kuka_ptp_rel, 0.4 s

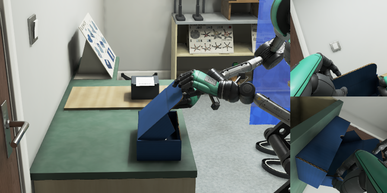R joints 5 46 -34 117 9 -12 -52, 500 -113 100, 97 -3 -26, 2 100 -1, 0, tips 16 37 123, 17 51 125, 6 45 63, -10 43 56, -22 42 51. L joints -5 14 -32 126 -39 -25 56, 468 -6 197, 74 -40 -54, -59 1 -81, 15, tips 15 -25 124, 15 -68 125, 7 -43 74, -10 -41 66, -21 -39 60. Torso joints 294. Base. Camera 592 1365 682, -1 -94 -35, -100 1 -1

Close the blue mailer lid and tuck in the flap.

R: GRIP(0.9)
R: SET_thumb({thumb_x -0.9, thumb_y -6.5, thumb_z 1.3})
R: SET_index({index_x -1.6, index_y 6.2, index_z 1.1})
L: GRIP(9.3)
L: SET_thumb({thumb_x 0.1, thumb_y -2.0, thumb_z 0.0})
L: SET_index({index_x -0.4, index_y -1.2, index_z 0.2})
